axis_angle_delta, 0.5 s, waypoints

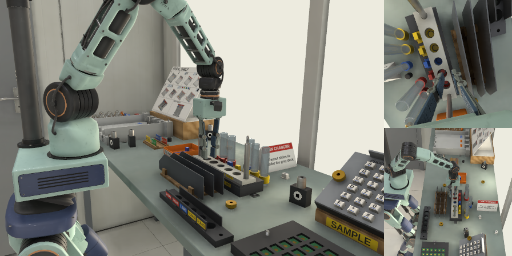R 447 -22 88, 0 0 -100, -100 -8 0, 24. Base. Camera -27 -887 383, 42 88 -21, 90 -43 0

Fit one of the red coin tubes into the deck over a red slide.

position: 6.9 5.1 7.7; rotation: 0.26 0.96 0.07 0.2
base: 0.0 0.0 0.0
